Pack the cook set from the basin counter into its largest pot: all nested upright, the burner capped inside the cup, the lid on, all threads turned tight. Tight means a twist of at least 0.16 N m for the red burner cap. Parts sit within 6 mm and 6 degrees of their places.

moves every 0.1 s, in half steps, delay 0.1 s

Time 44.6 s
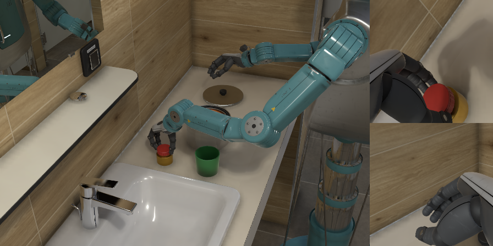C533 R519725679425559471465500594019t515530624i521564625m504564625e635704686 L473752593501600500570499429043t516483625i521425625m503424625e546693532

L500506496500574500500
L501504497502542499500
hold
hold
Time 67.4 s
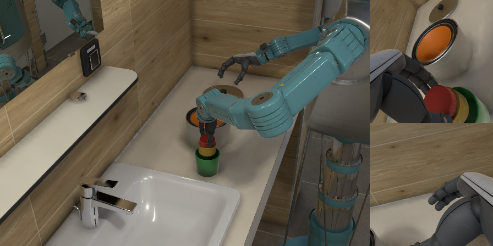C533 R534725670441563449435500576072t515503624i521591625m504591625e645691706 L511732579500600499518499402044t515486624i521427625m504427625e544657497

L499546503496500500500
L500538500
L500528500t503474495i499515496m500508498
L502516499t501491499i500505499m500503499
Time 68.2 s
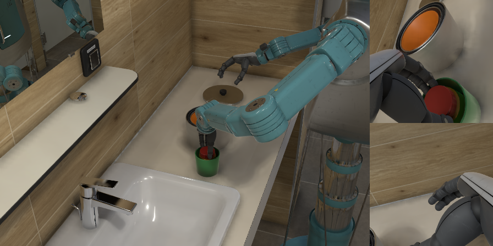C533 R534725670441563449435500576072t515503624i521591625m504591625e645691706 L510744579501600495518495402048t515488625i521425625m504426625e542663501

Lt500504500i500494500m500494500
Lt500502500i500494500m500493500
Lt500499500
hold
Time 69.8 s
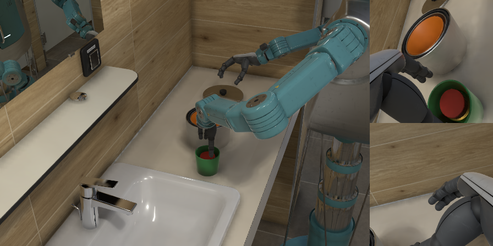C533 R534725670441563449435500576072t515503624i521591625m504591625e645691706 L510739580500600495518495402095t515509624i521401626m504397626e542661500

L504540498509500500500
L502536499
L500522500
hold
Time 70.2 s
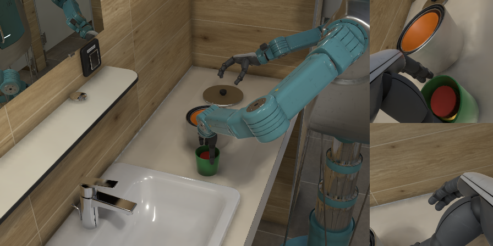C533 R534725670441563449435500576072t515503624i521591625m504591625e645691706 L511746579501600500518500402095t515509624i521401626m504397626e543663500

hold
Lt500495501i500497499m500502500
Lt500492501i500499499m500504500
Li500499499m500504500
Lt500495500i500497499m500504500
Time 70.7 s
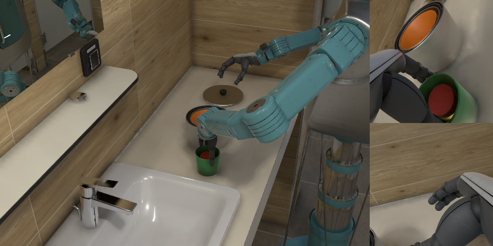C533 R534725670441563449435500576072t515503624i521591625m504591625e645691706 L511747579500600500518500402090t515506624i521402626m504399626e543664501

Lt500496500i500493498m500504500
Lt500501500m500504500
Lm500505500
Lm500505500
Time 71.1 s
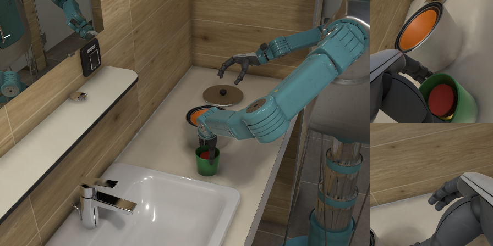C533 R534725670441563449435500576072t515503624i521591625m504591625e645691706 L511747579500600500518500402085t515501625i521398625m504404626e543664501

Lm500505500
Lt500496501i500502501m500500499
Lt500488501i500507502m500501500
Lt501481501i500511503m500504500
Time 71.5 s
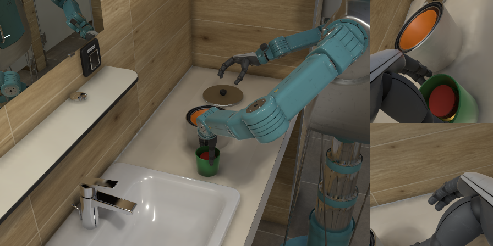C533 R534725670441563449435500576072t515503624i521591625m504591625e645691706 L511747579500600500518500402085t515502625i521398625m504407625e543664501

L500496500i500510502m500506500
L500476500t500485500i500508501m500510499
L499450503
L500422509t500485500m500511500
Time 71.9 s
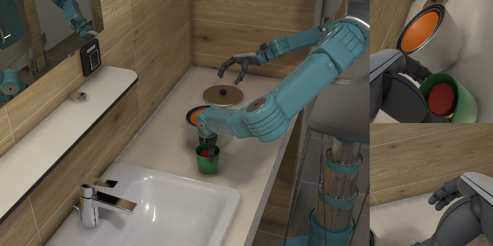C533 R534725670441563449435500576072t515503624i521591625m504591625e645691706 L511742579500600500518500402077t516498625i521404627m504406625e543662499

L501406520
L502406538m501510500
L503416557500500500500
L503436580
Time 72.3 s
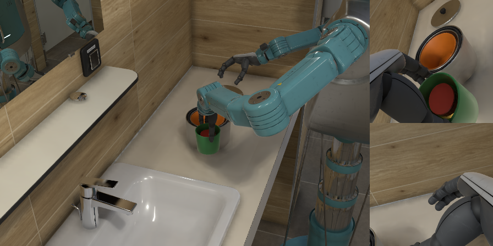C533 R534725670441563449435500576072t515503624i521591625m504591625e645691706 L511725585500600500518500402077t516498625i521405627m504407625e543657498

L503458596
L505478604e456528575
L506490605e458528583
L505496604t499484500e466528586
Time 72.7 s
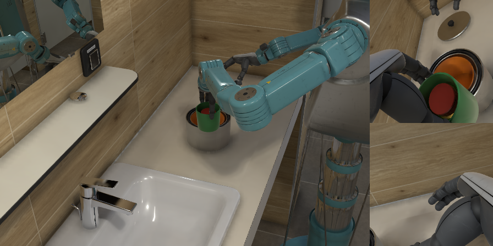C533 R534725670441563449435500576072t515503624i521591625m504591625e645691706 L512718605500600500518500402077t516498625i521405627m504407625e535661510

L505498595e474524584
L503500575
L503500553
L501498529
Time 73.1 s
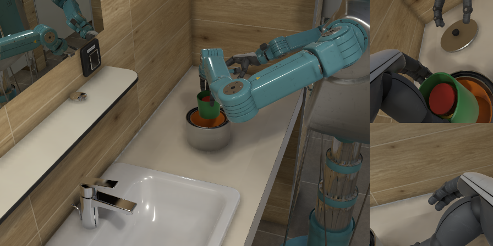C533 R534725670441563449435500576072t515503624i521591625m504591625e645691706 L513718624500600499518499402077t515498625i521405627m504407625e529666528

hold
hold
hold
L500520496502500504500
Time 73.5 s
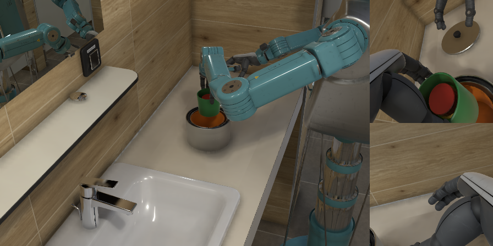C533 R534725670441563449435500576072t515503624i521591625m504591625e645691706 L513717626500600500518500402077t515498625i521405627m504407625e528667531

L499542494501500506500
L499556494
L499558498
L500558500
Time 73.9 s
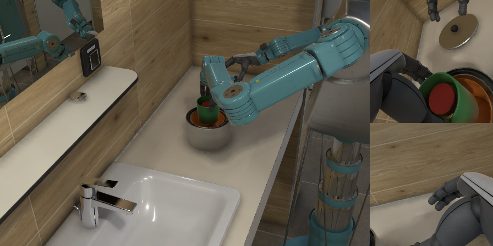C533 R534725670441563449435500576072t515503624i521591625m504591625e645691706 L513728625498600500518501402077t515498625i521405627m504407625e531672531

L500552500
L500544500
L500538500
L500534500
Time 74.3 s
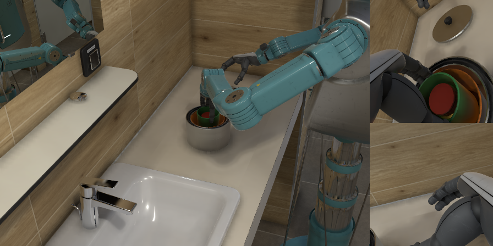C533 R534725670441563449435500576072t515503624i521591625m504591625e645691706 L513737625498600500518501402077t515498625i521405627m504407625e532675532

L502532499t499488500i500504501m500507500
L502520499t500496500i500501500m500502500
Lt500501500i500499500m500499500
Lt500501500i500499500m500499500
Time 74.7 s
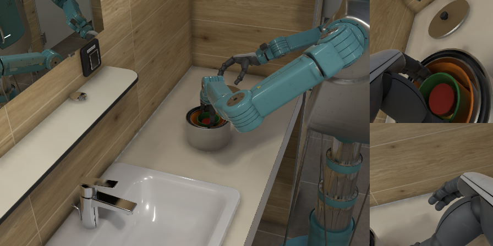C533 R534725670441563449435500576072t515503624i521591625m504591625e645691706 L513743625498600500518501402078t515499625i521404627m504406625e533678533

Lt500501500i500498500m500498500
Lm500499500
hold
Lt500501500m500499500
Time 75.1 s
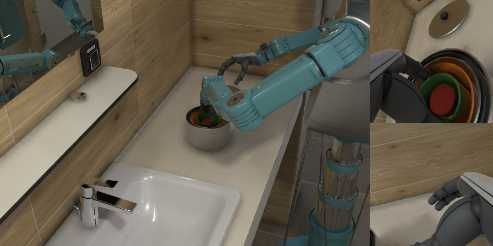C533 R534725670441563449435500576072t515503624i521591625m504591625e645691706 L513743625497600500518501402081t515499625i521402627m504405626e533678533

Li500501500
Lt500502501
hold
R498502501499502498500t500502500i500497500m500497500 L500494500
R489518506502510495500t500508500i500491500m500492500 L500474500
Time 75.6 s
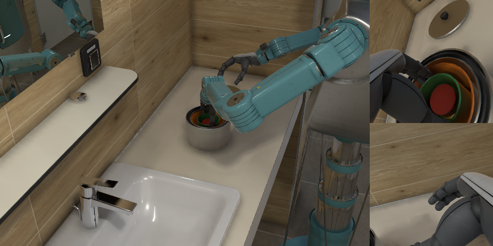C533 R534725670441563449435500576072t515503624i521591625m504591625e645691706 L513743625497600500518501402081t515500626i521403627m504405626e533677533

R478536514506518490500t500512500i500488500m500488500 L497450499500498500500t500507499i500498499
R477554533510528484500t500511500i500488500m500488500e465520471 L489434501507488496500t500502500e487474484
R481564555511538478500t500509500i500495500m500495500e465518471 L480430501515476490500t500493501i500503501m500503500
R494562580511540478500t500503500i500496500m500496500e474510477 L471442501523466483500t500499499i500501499m500499499
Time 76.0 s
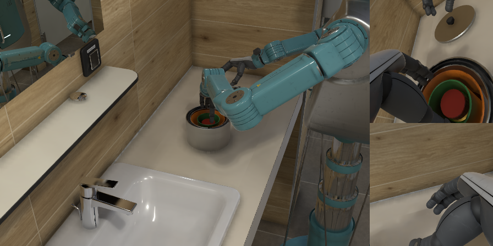C533 R531732674440569459445502583051t516513625i521579625m504580625e640694702 L512733625498600502522503403087t515505625i521402626m504404626e532674531

R508552593511538478500t500502500e485502490 L463456499528456481500t500498500i500503500m500501500
R518542594510532481500i500497500e493498499 L461466494530452480500t500493501i500506500m500503500
R521534586508526485500t500508499i500493499m500496499e497498504 L459472487530450480500t500504499i500497499m500499500
R517524568506520490500t500502500i500499500m500499500e497496504 L455472479530450480500t500503499i500498499
